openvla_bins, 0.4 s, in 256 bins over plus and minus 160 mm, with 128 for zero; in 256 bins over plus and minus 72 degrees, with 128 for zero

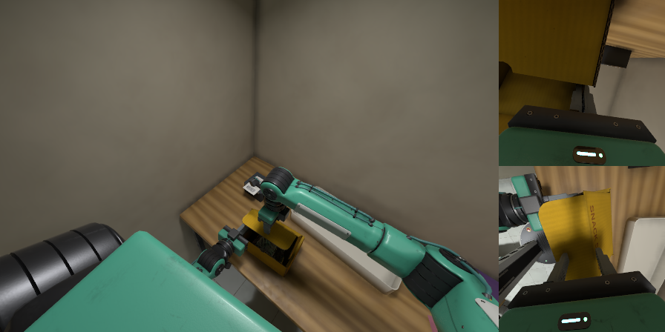R 78 197 661, 2 72 70, 60 -56 56, 54. L -4 240 791, 60 -41 69, -80 -41 45, 2. Base. Camera 841, 0 -73 -68

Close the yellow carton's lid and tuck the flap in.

135 141 153 128 128 128 124 128 128 128 128 128 128 0 128 128 128
